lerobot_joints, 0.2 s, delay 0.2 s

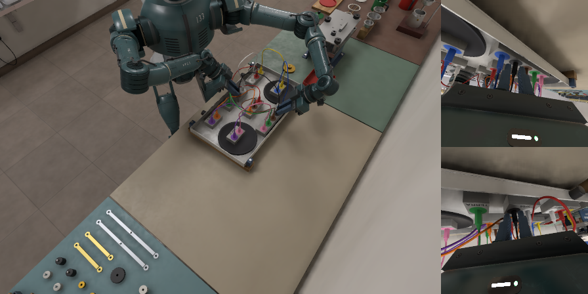R joints 102 5 -107 125 46 -54 80, 309 141 79, 33 58 -74, -87 50 0, 16. L joints 90 53 -97 72 132 -92 -102, 474 266 82, -33 -57 -76, 87 -50 0, 16. Torso joints 322. Base. Camera 1019 -218 924, -48 19 -86, 38 93 0
{"right_j1.pos": 102.3, "right_j2.pos": 5.1, "right_j3.pos": -107.4, "right_j4.pos": 125.2, "right_j5.pos": 46.2, "right_j6.pos": -53.7, "right_j7.pos": 80.3, "right_grip.pos": 15, "left_j1.pos": 89.6, "left_j2.pos": 52.6, "left_j3.pos": -96.6, "left_j4.pos": 72.0, "left_j5.pos": 131.9, "left_j6.pos": -92.1, "left_j7.pos": -102.3, "left_grip.pos": 15, "t1.pos": 322.2, "forward.pos": 0.0, "left.pos": 0.0, "turn_left.pos": 0.0}

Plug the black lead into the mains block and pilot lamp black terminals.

{"right_j1.pos": 106.8, "right_j2.pos": 10.0, "right_j3.pos": -103.8, "right_j4.pos": 131.9, "right_j5.pos": 51.4, "right_j6.pos": -55.3, "right_j7.pos": 79.8, "right_grip.pos": 15, "left_j1.pos": 92.3, "left_j2.pos": 51.2, "left_j3.pos": -94.8, "left_j4.pos": 64.7, "left_j5.pos": 131.9, "left_j6.pos": -99.2, "left_j7.pos": -104.0, "left_grip.pos": 15, "t1.pos": 322.3, "forward.pos": -0.1, "left.pos": 0.1, "turn_left.pos": 0.0}
